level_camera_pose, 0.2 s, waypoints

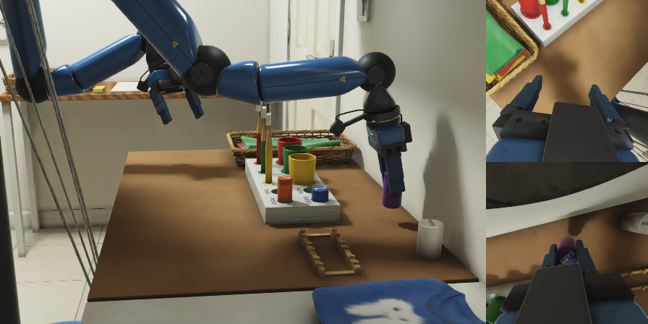R 296 365 1141, 22 97 1, 6 0 -100, 36. L -152 306 1517, 40 82 -41, -71 -1 -70, 94. Base. Camera 447, 0 27 96, 100 0 0
R574591535522597501506500400036 L462576629540582459429499430094 B500500500

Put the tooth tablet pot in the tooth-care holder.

R572589538522597504520500402029
